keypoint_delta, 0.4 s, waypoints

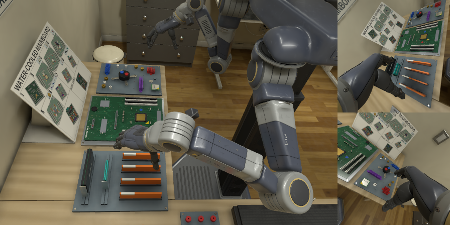R 40 640 1028, 0 100 0, -100 0 -6, 96, tips 15 -12 123, 21 106 124, 4 106 125, -13 107 122, -28 104 102. L -14 626 436, 0 100 0, 75 0 -66, 96, tips 15 12 123, 21 -106 124, 4 -106 125, -13 -107 122, -28 -104 102. Base. Camera 825, 8 72 69, 99 -10 0

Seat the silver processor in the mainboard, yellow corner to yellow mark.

R501508501500499500500499500 L500508500 B500500500
